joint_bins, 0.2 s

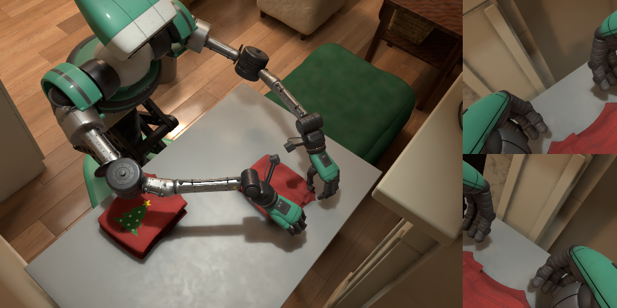R joints 96 18 -78 61 57 -51 45, 762 -27 815, 10 21 -97, 99 10 12, 26, tips 15 26 124, 21 67 125, 4 67 125, -12 68 122, -27 69 110. L joints 87 23 -58 59 59 -55 21, 773 103 815, 8 -22 -97, -97 20 -12, 27, tips 15 -26 124, 21 -68 125, 4 -67 125, -13 -68 122, -28 -70 109. Torso joints 126. Base. Camera 899 -602 1952, -30 47 -83, 80 60 5

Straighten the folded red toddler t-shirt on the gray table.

129 128 128 128 129 127 128 70 128 128 128 128 128 128 128 128 128 128 128 128 128 128 128 129 128 128 128 128 127 128 71 128 128 128 128 128 128 128 128 128 128 128 128 128 128 128 128 128 128 128
